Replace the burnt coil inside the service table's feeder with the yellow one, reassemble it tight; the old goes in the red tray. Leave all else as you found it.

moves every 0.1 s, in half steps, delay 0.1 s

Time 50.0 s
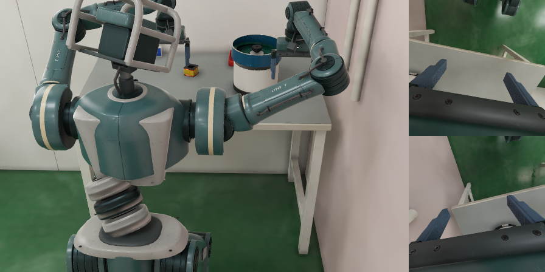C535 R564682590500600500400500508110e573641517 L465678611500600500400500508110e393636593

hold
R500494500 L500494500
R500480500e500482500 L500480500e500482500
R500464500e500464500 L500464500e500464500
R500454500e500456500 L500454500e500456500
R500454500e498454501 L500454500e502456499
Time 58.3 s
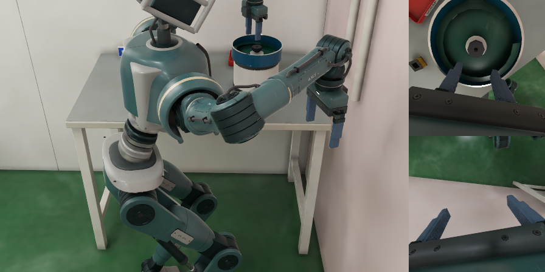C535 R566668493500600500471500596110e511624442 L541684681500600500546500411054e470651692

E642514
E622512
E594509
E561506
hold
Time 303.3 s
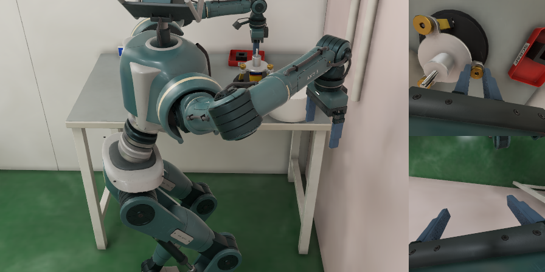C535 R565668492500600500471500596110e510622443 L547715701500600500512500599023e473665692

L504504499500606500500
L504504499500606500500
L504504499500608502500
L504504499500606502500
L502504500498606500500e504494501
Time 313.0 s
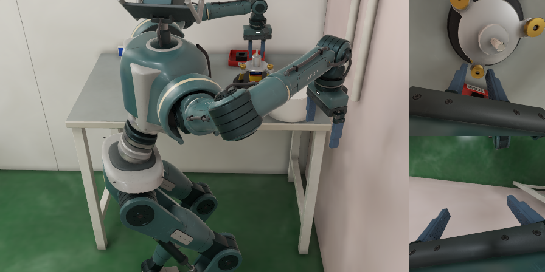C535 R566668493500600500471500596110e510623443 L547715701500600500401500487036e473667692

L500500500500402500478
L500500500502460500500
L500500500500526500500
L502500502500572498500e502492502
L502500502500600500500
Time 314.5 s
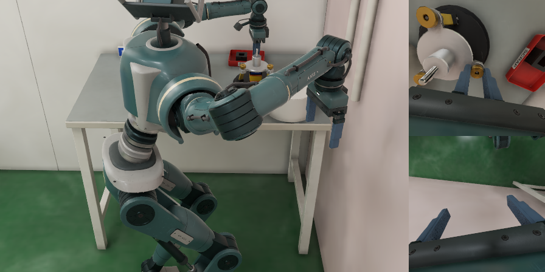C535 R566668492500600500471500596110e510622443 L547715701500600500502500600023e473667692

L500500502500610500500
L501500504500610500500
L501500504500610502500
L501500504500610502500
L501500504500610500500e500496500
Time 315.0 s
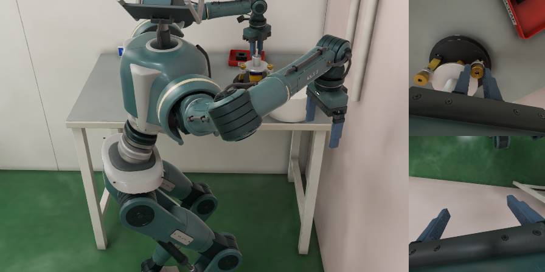C535 R566668492500600500471500596110e510623443 L547715701500600500587500549023e473667692

L501500504500612500500
L503500504500610500500
L503502504500610502500
L503502504500610500500e504494501
L503500504500604500500
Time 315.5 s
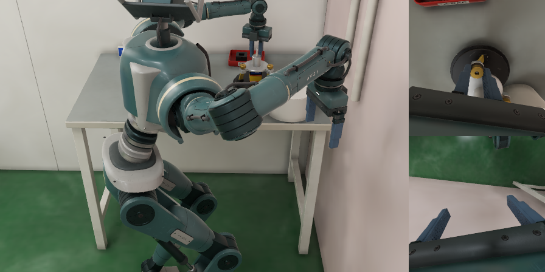C535 R566668492500600500471500596110e510622443 L547715701500600500586500449023e473666692

L503500504502564500500
hold
hold
hold
L500500500500500500500
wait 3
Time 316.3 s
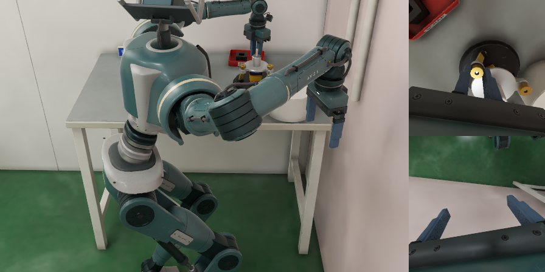C535 R566668493500600500471500596110e510623443 L547715701500600500560500420023e473666692

L502500502502478500513
L503500504502450498500
L500502502500422498500
L500500500500402500500
L500500500500394500500
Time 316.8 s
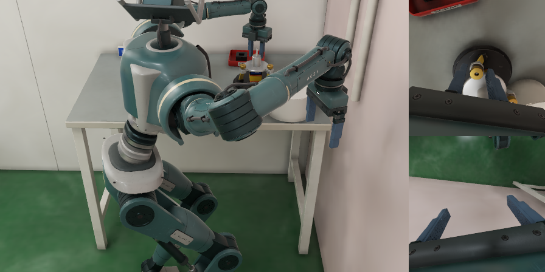C535 R566668493500600500471500596110e510623443 L547715701500600500589500454036e473666692

L500500500500390500500e500498500
L498500500500390500500
L500500500500392500500
L500500500500392500500
L500500500502392500500e498496500
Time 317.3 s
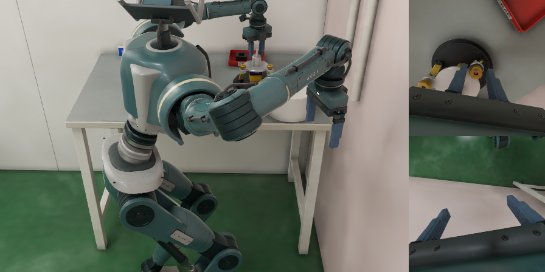C535 R566668493500600500471500596110e510623443 L547715701500600500585500553036e473667692

L500500500502390500500
L500500500500390500500
L500500500500392498500
L500500500500392498500
L498500500500390500500e498496500
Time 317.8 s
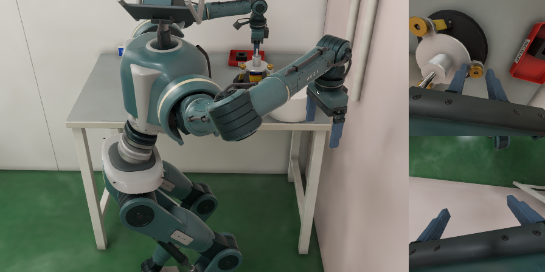C535 R566668493500600500471500596110e510623443 L547715701500600500497500600036e473667692

L498500500500390500500
L500500500500390500500
L500502500500390500500
L500500500500390500500
L500498498502392498500
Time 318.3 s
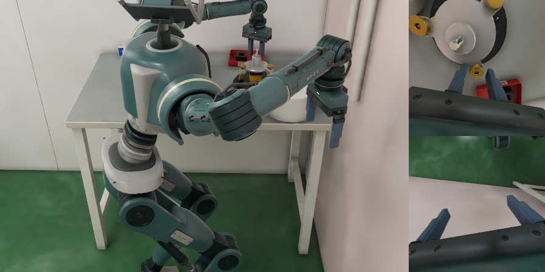C535 R566668493500600500471500596110e510623443 L547715701500600500412500547036e473667692

L500500500502392498500e500496502
L500500500500392500500
L500500500500390500500
L500500500500402500478
L500500500500460500500
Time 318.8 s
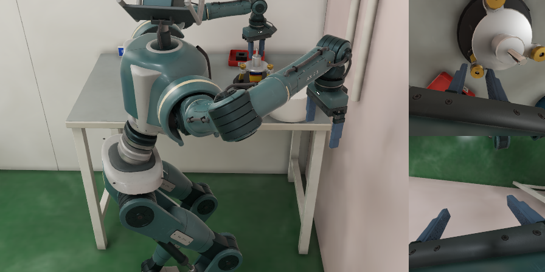C535 R566668493500600500471500596110e510623443 L547715701500600500414500449034e473667692

L500500500500526500500
L502500502500574498500
L502500500500600500500e498492500
L500500500500608500500
L500500500500610500500
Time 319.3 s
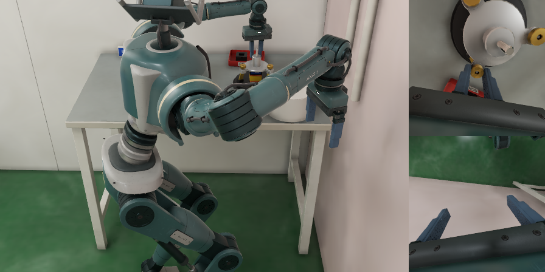C535 R566668493500600500471500596110e510623443 L547715701500600500400500493023e473667692

L500500500498610500500
L500500500498610500500
L498500500500608502500
L498500500500608502500e498492500
L498500500500608502500
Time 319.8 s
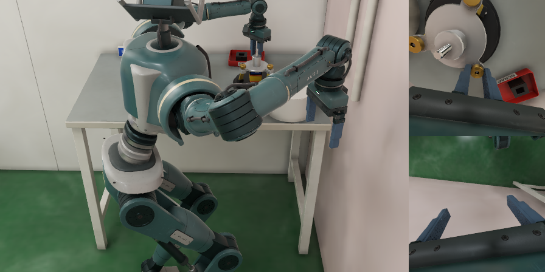C535 R566668493500600500471500596110e510623443 L547715701500600500444500583023e473667692

L498500500500610502500
L498500502500610502500
L496500503500610502500
L496500503500608502500
L496500503500608502500
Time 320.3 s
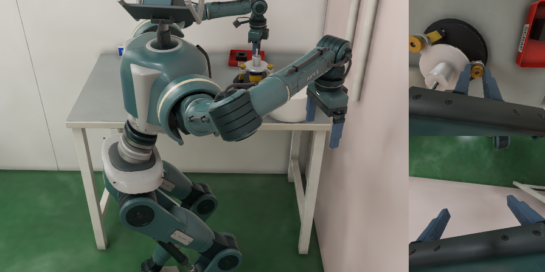C535 R566668492500600500471500596110e510623443 L547715701500600500543500590023e473667692

L497500505500610502500e498496500
L499500504500610502500
L499500504500608502500
L499500504500608502500
L499500506500608500500e496494501
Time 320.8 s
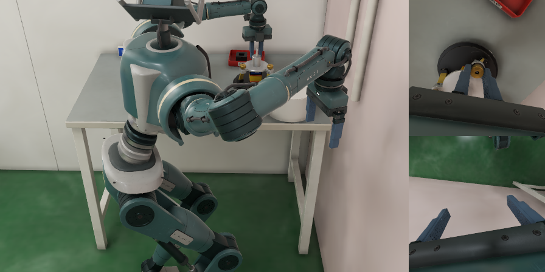C535 R566668492500600500471500596110e510623443 L547715701500600500600500508023e473667692

L499500506500610500500
L501500506502610500500
L501500506502600500500
L501500506502562500500
L501500504502524500500
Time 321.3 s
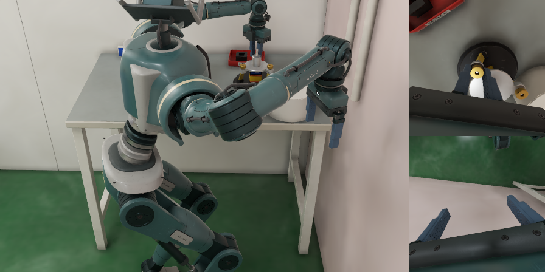C535 R566668492500600500471500596110e510623443 L547715701500600500564500423024e473666692

hold
hold
L498500502500502500514
hold
hold
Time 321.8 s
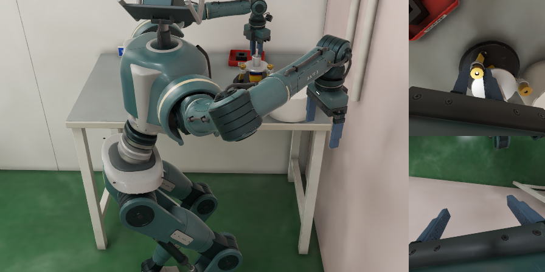C535 R566668493500600500471500596110e510623443 L547715701500600500560500420031e472666692

hold
L502490500
L502468500
L503448495500484500538
L506436489500460500500e512474500
